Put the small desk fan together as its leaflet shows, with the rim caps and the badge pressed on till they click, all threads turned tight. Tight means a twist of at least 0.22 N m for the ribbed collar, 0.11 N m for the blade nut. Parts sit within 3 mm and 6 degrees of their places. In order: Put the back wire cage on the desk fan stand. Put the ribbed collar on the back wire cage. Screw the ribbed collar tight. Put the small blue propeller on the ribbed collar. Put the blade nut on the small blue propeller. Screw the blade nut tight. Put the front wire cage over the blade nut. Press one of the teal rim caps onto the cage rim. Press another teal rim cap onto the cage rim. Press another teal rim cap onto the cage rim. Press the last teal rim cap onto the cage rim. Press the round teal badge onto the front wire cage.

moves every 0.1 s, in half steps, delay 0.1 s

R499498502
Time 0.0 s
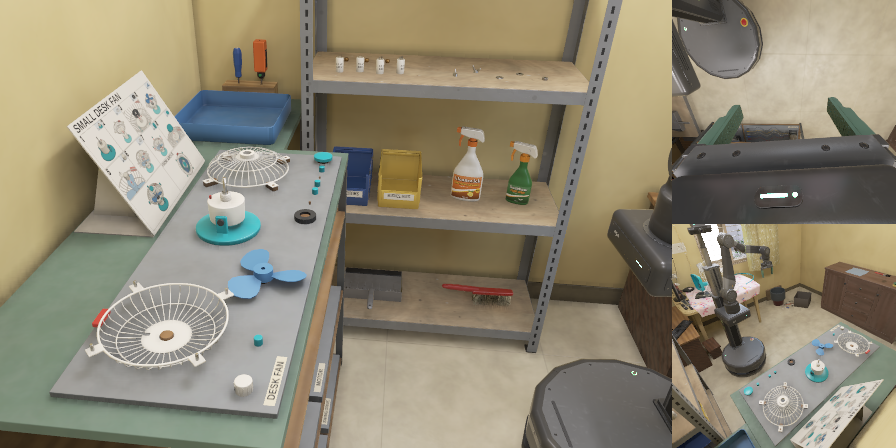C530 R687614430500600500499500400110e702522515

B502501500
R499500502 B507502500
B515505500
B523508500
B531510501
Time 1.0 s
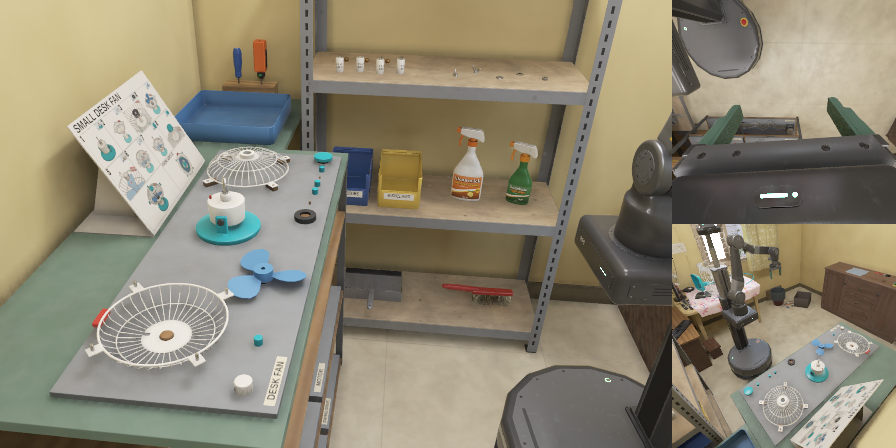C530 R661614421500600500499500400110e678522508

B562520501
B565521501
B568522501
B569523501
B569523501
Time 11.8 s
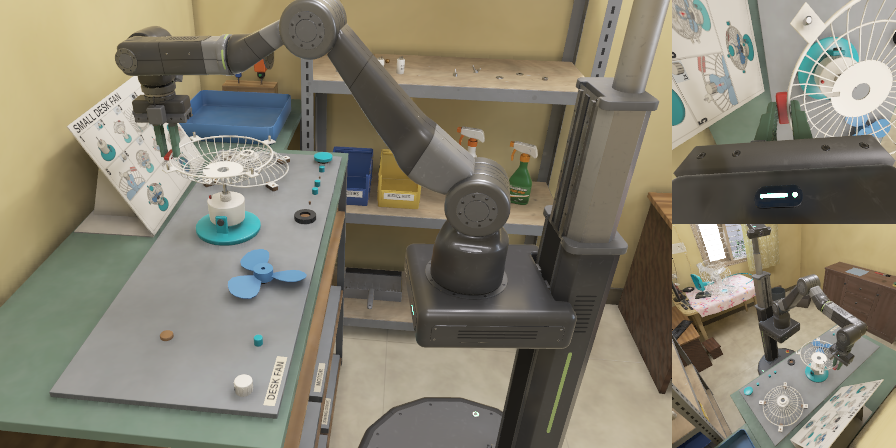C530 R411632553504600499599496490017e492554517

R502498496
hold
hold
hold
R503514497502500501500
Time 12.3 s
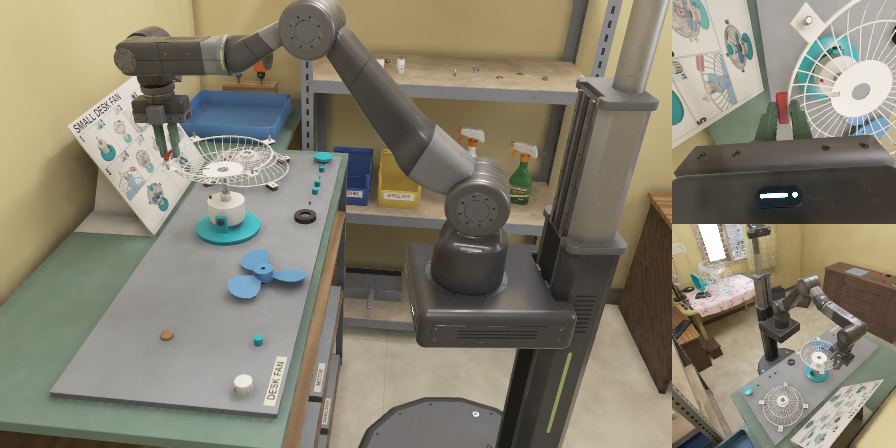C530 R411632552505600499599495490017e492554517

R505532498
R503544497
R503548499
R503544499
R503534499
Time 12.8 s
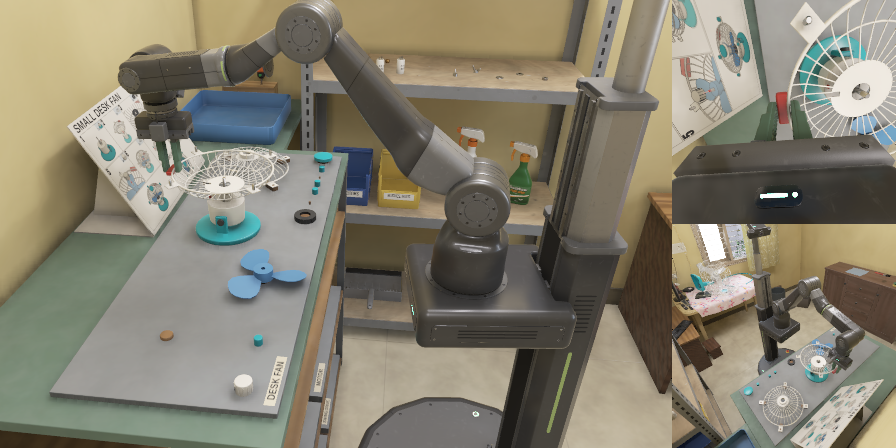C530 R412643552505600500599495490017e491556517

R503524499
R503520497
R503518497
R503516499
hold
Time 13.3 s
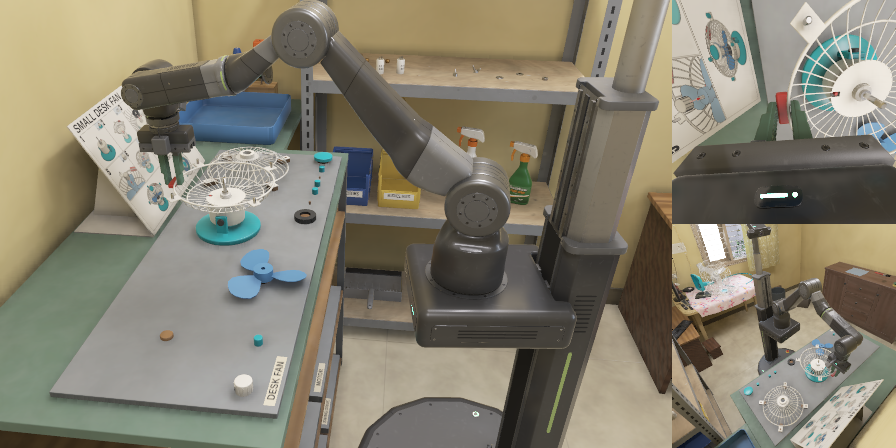C530 R412650552504600500599496490017e489558518

hold
hold
R503498499499500502518
hold
hold
hold
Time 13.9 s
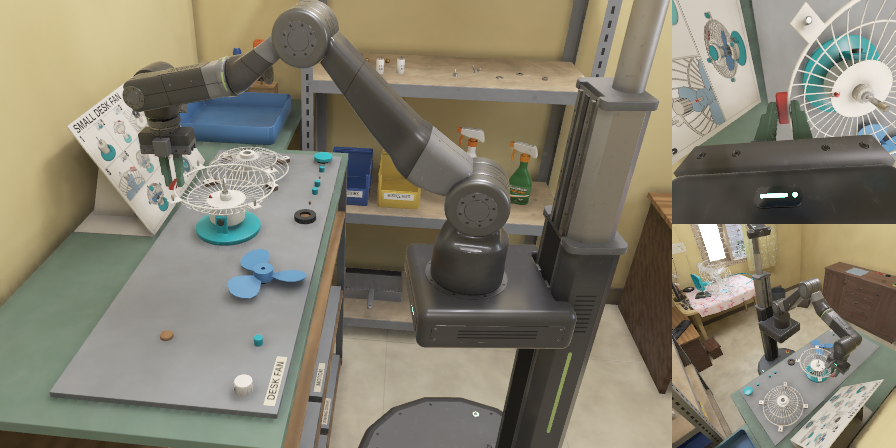C530 R412650552504600499599496490017e489558518

hold
hold
R503488499
R503468497
R517452501500498500500
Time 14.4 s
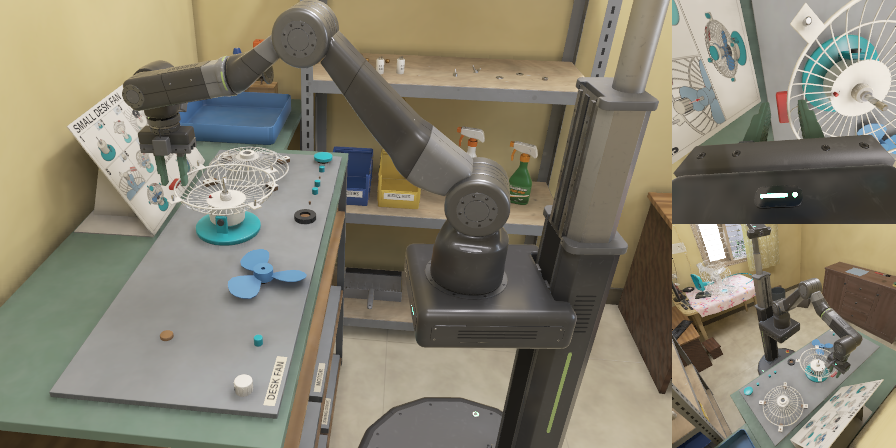C530 R412649552504600499599496490035e489557518

R540448504500496500500
R568454509500494500500
R593462511501492503500
R609472513501490503500
R616476514499488502500
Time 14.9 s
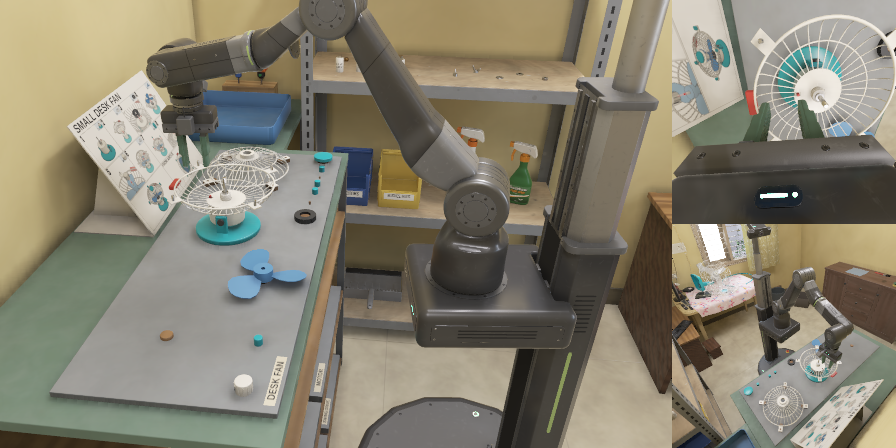C530 R431637555502600500600498496035e506542517

R615482516500486500534
R615486516500486500500
R616492514500488500500
R616500514501488503500
R611514514502488501500
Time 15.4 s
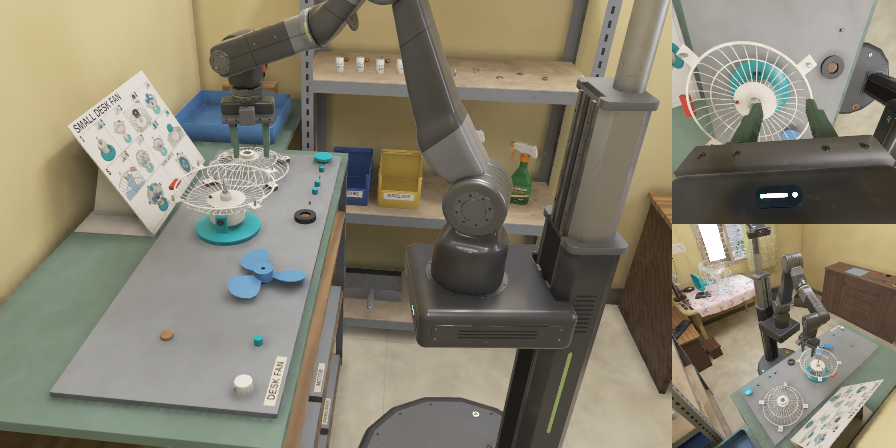C530 R458634558501600500600499507066e524531516

R606532512500490500500
R589556509500492500500
R570578508500492500500
R550594506
R531600504
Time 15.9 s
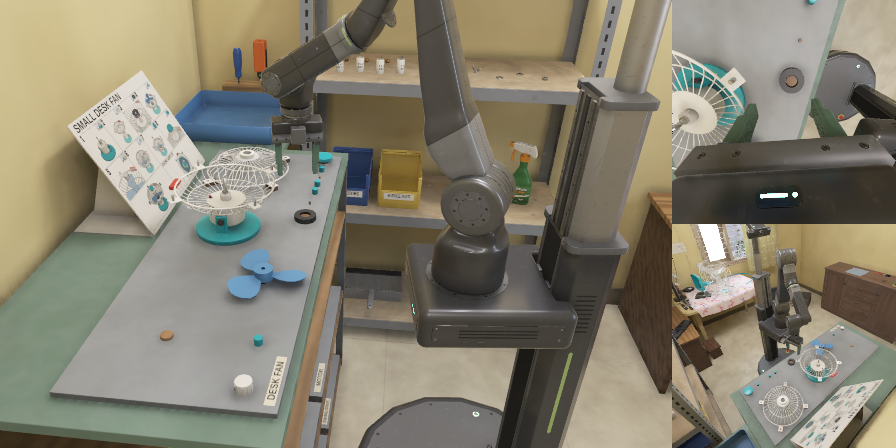C530 R482649561500600500599500515069e534527517

R515588500
R507566499
R503538499
R503514499
hold
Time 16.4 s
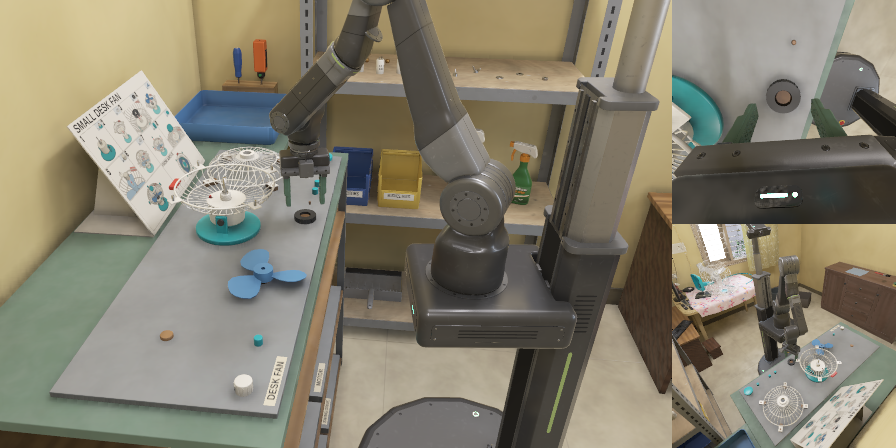C530 R485667562501600500599500516069e523533524

hold
hold
R501516498
R501532498
R498538499
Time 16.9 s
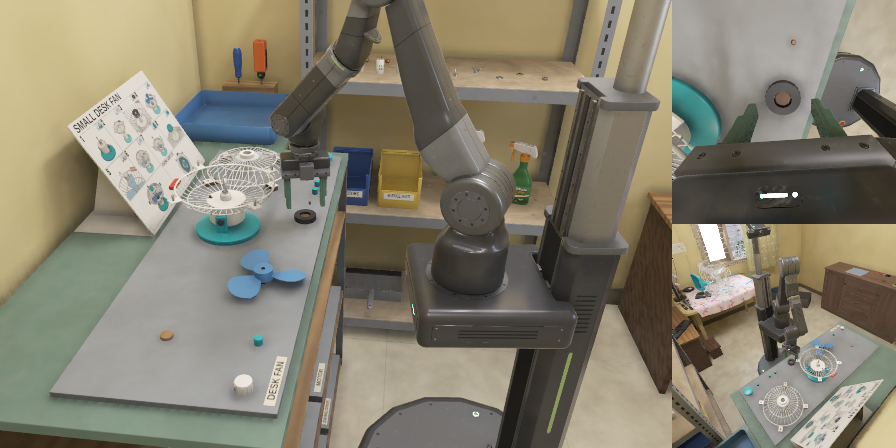C530 R485669562500600500599500515069e522533524

R498532499
R501518498
hold
hold
R503498499500500500460
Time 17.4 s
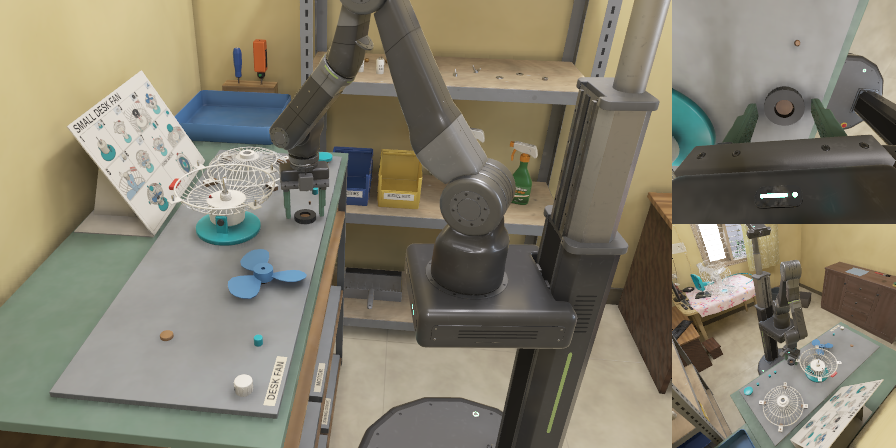C530 R484675562500600500599500515069e517537527

R503500499500500500460
R501500498500500500460
hold
R501498498500500500460
R503498499500500500490
R503498499502500501490
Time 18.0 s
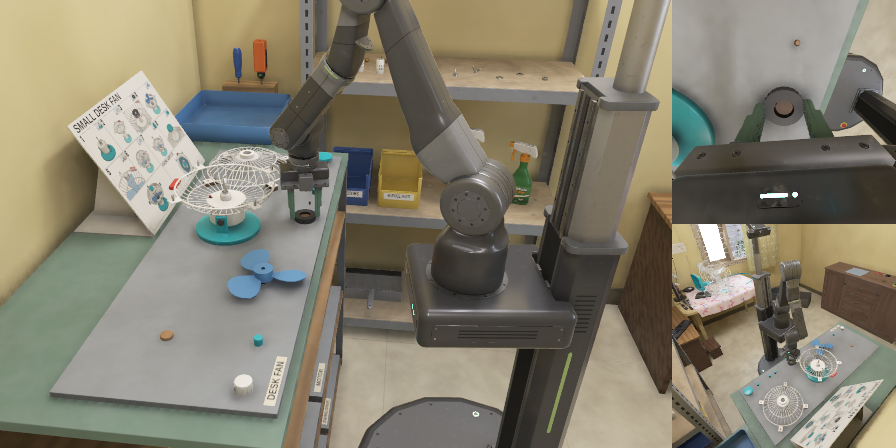C530 R484675562501600500599499515049e517537527

R503498499502500501490
hold
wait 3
R501474498
R501450498
R499434497499494502500
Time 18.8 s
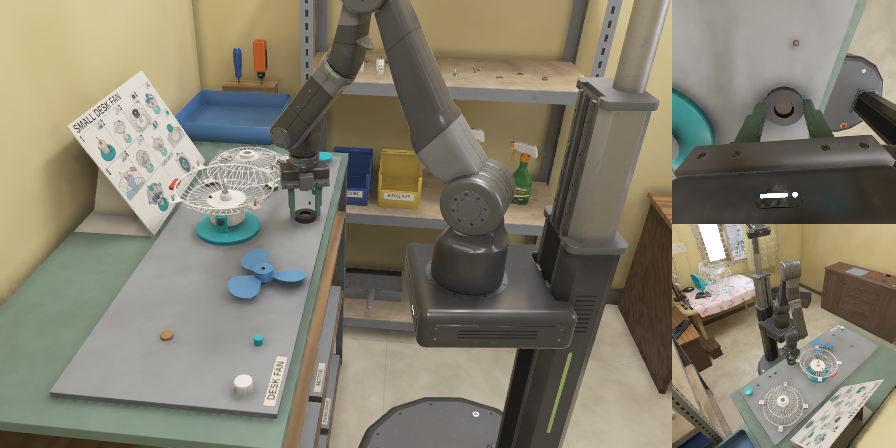C530 R484671562500600500599500515049e521534524

R497426497500488500500
R489412495500474500500
R479402489500460500500
R459402483500452500500
R440414477500446500500
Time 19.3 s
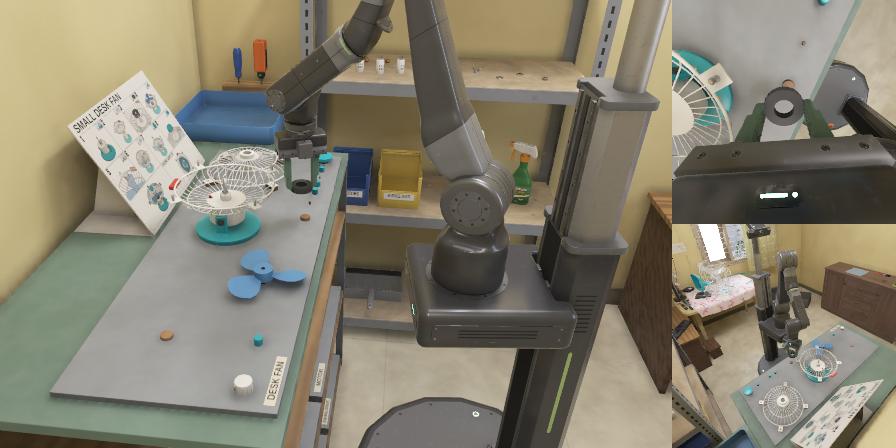C530 R481649560500600501593500538049e534527516

R418434472498442499500
R405454469498440499500
R396474469500444500500
R393488470502448501500
R405498473500458500500
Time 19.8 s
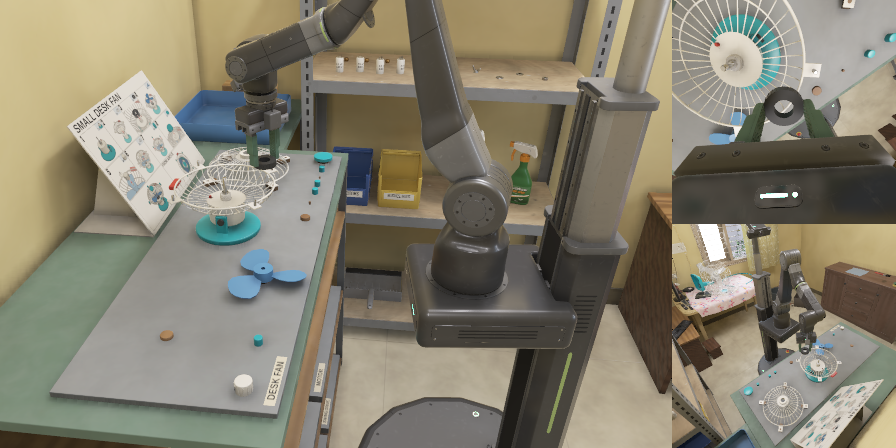C530 R457635553501600501561499579049e524530513

R422504478499470502500
R447506486499484502500
R466508492
R484506496
hold
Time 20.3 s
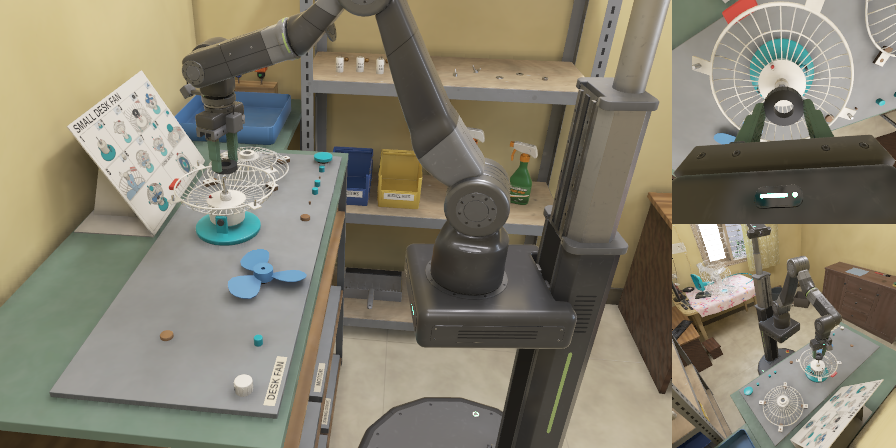C530 R440637549501600500545499589049e514536513

hold
hold
R503512499499498502500
R503528499
R503540499
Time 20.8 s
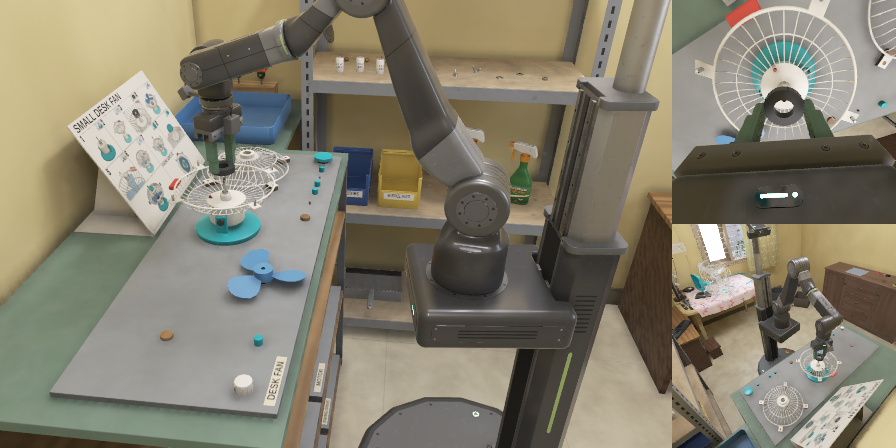C530 R440639549500600500544500590049e513536514

R503542499
R503540499
R503538499
R503528499
R501518498
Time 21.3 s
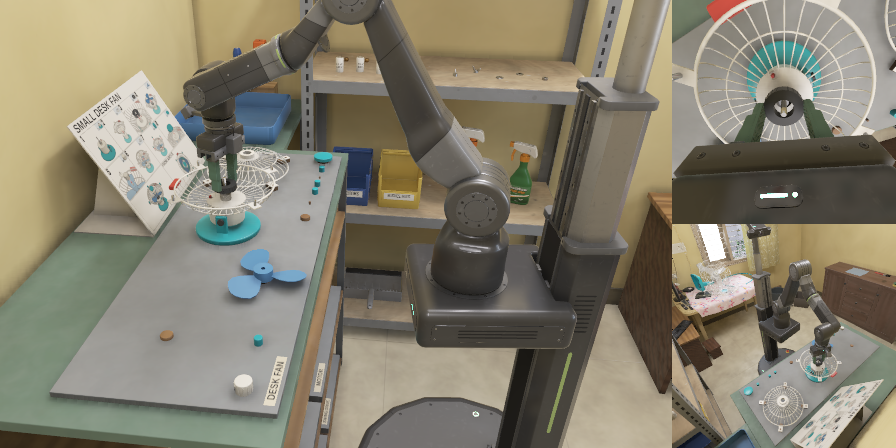C530 R440649549500600500544500590049e509539515

R501514498
R501512498
R503506499
hold
hold
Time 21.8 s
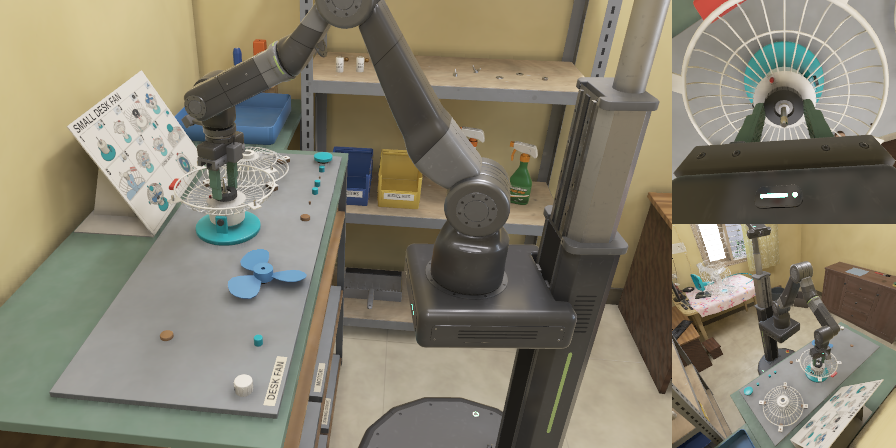C530 R440653549500600500544500590049e507540515

R503500499500534500500
R503500499500572500500
R503500499500598500500
R503500499500610500500
R503500499500616500500
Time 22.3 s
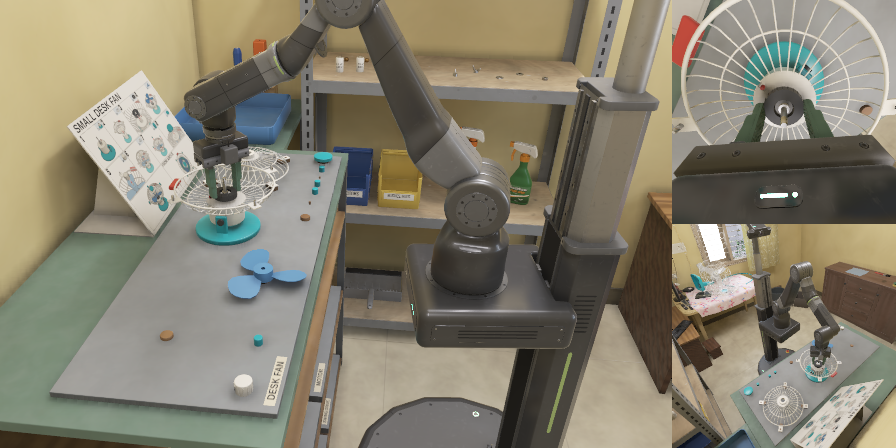C530 R440653549500600500590500544049e507540515

R503500499500618500500
R503500497500618500500
R503500497500618500500
R503500497500620500500
R503500497500620500500
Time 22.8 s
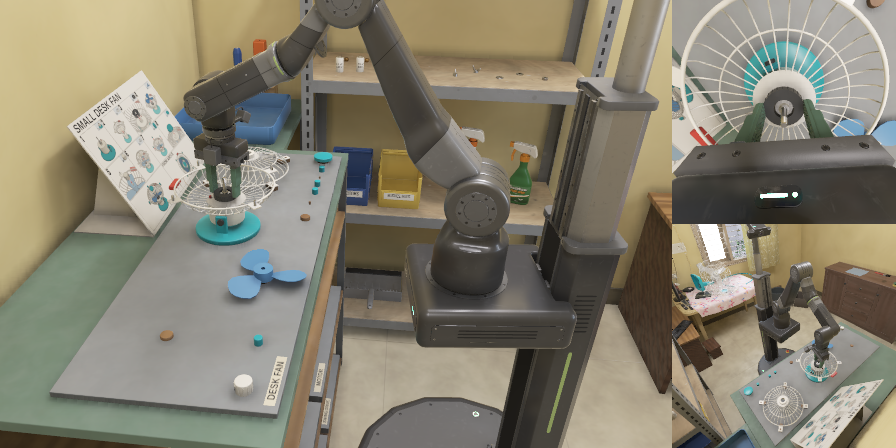C530 R440653549500600500581500441049e507540515

R503500497500618500500
R503500497500618500500
R502500496500618500500
R502500496500620500500
R502500496500620500500
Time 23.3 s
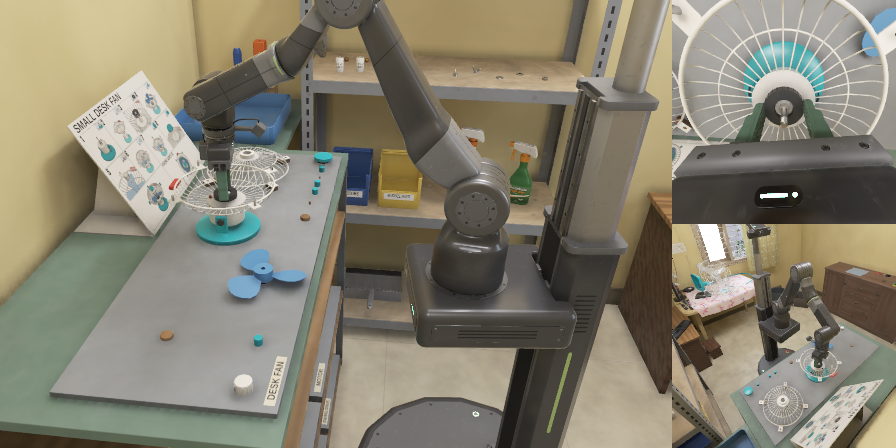C530 R440653549500600500496500400049e507540515

R501500498500618500500
R501500498500618500500
R501500498500618500500
R501500498500618500500
R501500498500620500500
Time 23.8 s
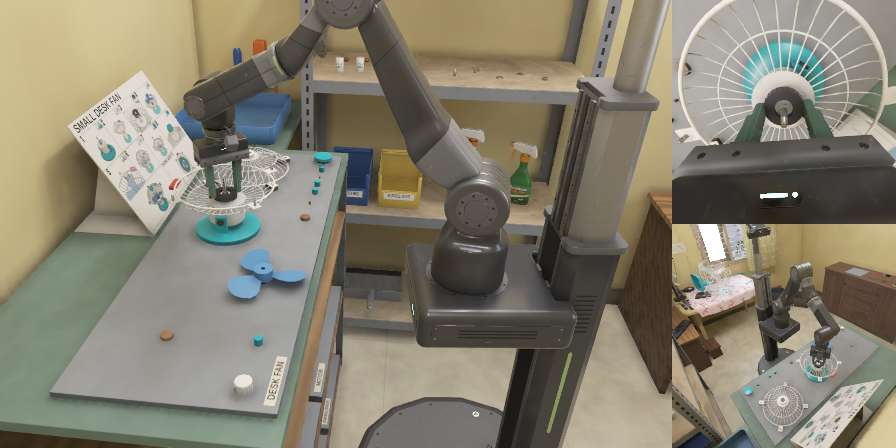C530 R440654549500600500409500458049e507540515

R501498498500620500500
R501498498500618500500
R501498498500618500500
R501498498500618500500
R501498498499618502500
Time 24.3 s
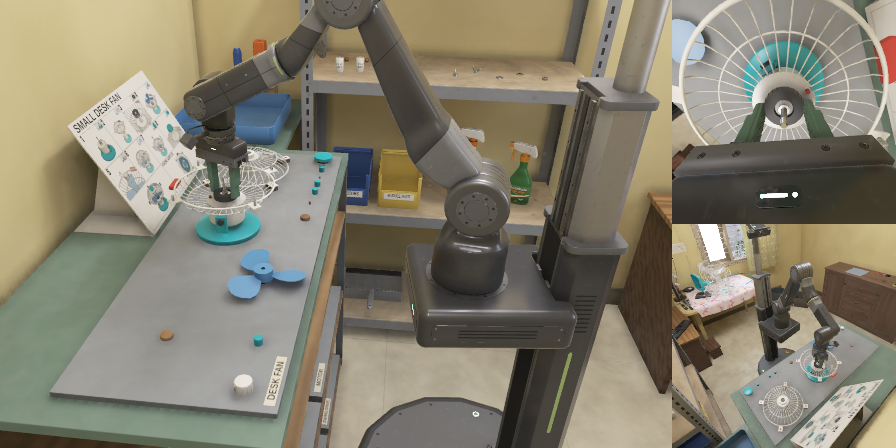C530 R440654549500600500428500570049e507541515

R503498499499616502500
R503498499499604502500
R503498499500586500500
R503498499500552500500
hold
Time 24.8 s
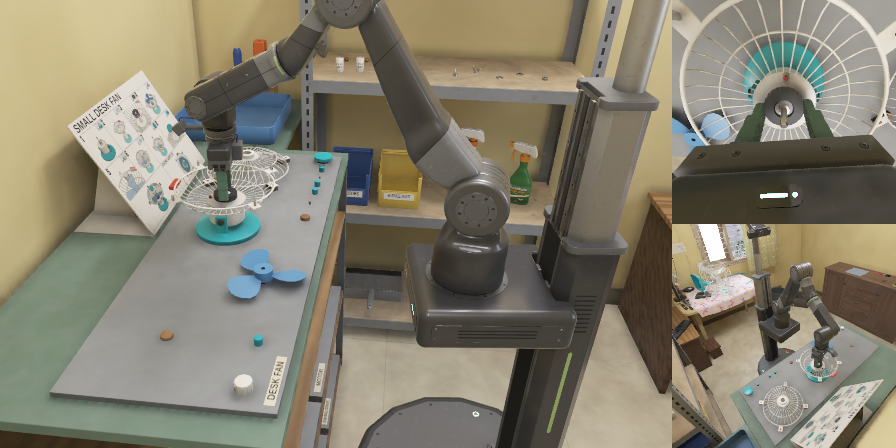C530 R440654549500600500501500600049e507540515

hold
hold
R501498498500500500512
hold
hold
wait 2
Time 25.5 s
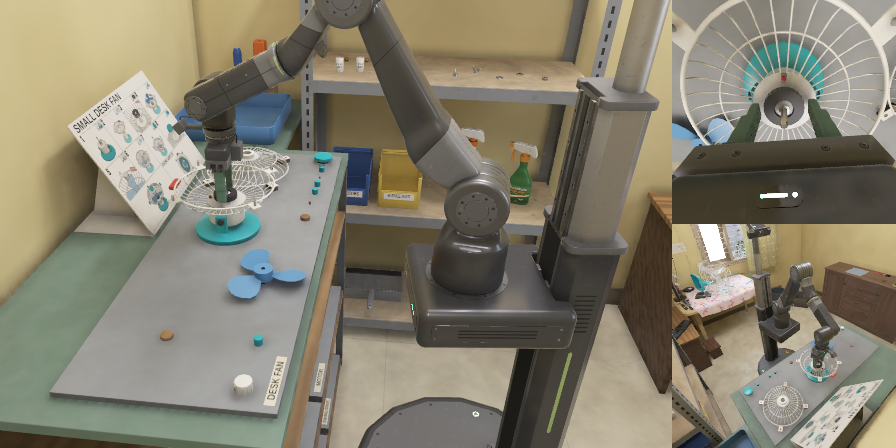C530 R440654549500600500504500600061e507540515

hold
R503498499500482500500
R503498499500452500500
R503498499500422500500
R503498499500400500500
R503498499500390500500
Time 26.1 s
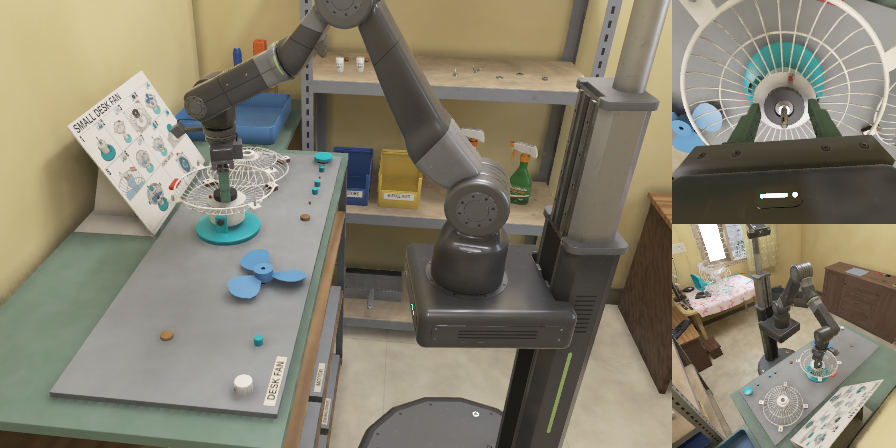C530 R440654549500600500463500593061e507540515

R501498498500386500500
R501500498500386500500
R503500499500386500500
R503498499500388500500
R502496501500388500500
